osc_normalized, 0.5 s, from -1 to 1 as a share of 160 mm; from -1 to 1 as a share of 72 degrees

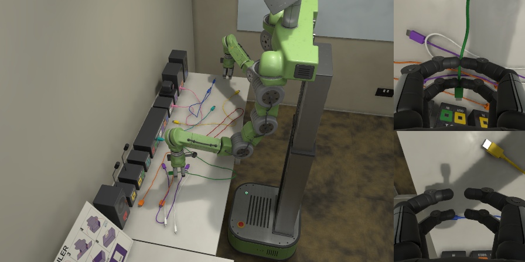R 357 -525 924, 1 0 -100, -1 100 0, 14, tips 18 -15 130, 18 15 131, -18 15 131, -18 -15 131. L 448 313 925, 0 -1 -100, -31 95 -1, 0, tips 18 8 132, 18 -7 132, -18 -8 131, -18 8 131. Base. Camera 59 1323 2249, 20 -69 -70, -97 -24 -4

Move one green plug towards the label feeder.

[0.000, 0.000, 0.000, 0.000, 0.000, 0.000, 0.78, 0.000, 0.000, 0.000, 0.000, 0.000, 0.000, 0.000, 0.000, 0.000, 0.000, 0.000, 0.000, -0.269, 0.630, 0.000, -0.004, -0.001, 0.463, 1.00, 0.000, 0.000, 0.000, 0.000, 0.000, 0.000, 0.000, 0.000, 0.000, 0.000, 0.000, 0.000, 0.000, 0.000, 0.000]
